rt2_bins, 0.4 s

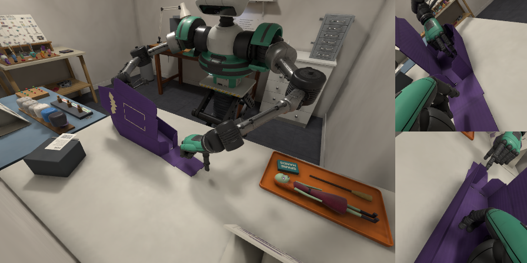R 516 -125 796, 1 0 -100, 17 99 0, 83, tips 16 -2 124, 23 94 125, 5 99 124, -10 40 67, -21 39 60. L 555 194 824, -2 -13 -99, 6 99 -13, 70, tips 15 12 123, 15 -101 125, 6 -44 74, -10 -40 66, -21 -39 59. Base. Camera 917 463 1272, -66 -47 -59, -59 80 3

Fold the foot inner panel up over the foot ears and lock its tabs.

0 128 128 128 128 128 128 68 128 139 129 128 122 129 129 114 128 128 128 126 128 129 127 128 129 128 128 127 128 70 128 128 128 128 128 128 128 128 128 128 128 128 128 128 128 128 128 128
